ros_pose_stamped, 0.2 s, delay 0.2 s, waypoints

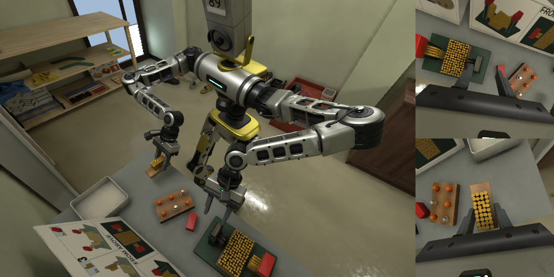R 425 18 85, 48 9 -87, 6 -100 -7, 43. L 421 341 164, 44 15 -88, 31 -95 -1, 50. Base. Camera 612 479 754, -48 -48 -73, -74 67 4
right_pose: {position: {x: 0.4253, y: 0.0179, z: 0.0852}, orientation: {x: -0.967, y: -0.020, z: -0.249, w: 0.041}}
right_gripper: {position: 0.0429}
left_pose: {position: {x: 0.4210, y: 0.3410, z: 0.1637}, orientation: {x: -0.959, y: -0.153, z: -0.236, w: 0.042}}
left_gripper: {position: 0.0502}
base: {forward: 0.0000, left: 0.0000, turn_left: 0.000}

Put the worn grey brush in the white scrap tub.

right_pose: {position: {x: 0.4255, y: 0.0178, z: 0.0853}, orientation: {x: -0.967, y: -0.014, z: -0.251, w: 0.037}}
right_gripper: {position: 0.0329}
left_pose: {position: {x: 0.4183, y: 0.3602, z: 0.1465}, orientation: {x: -0.963, y: -0.121, z: -0.238, w: 0.029}}
base: {forward: 0.0000, left: 0.0000, turn_left: -0.001}
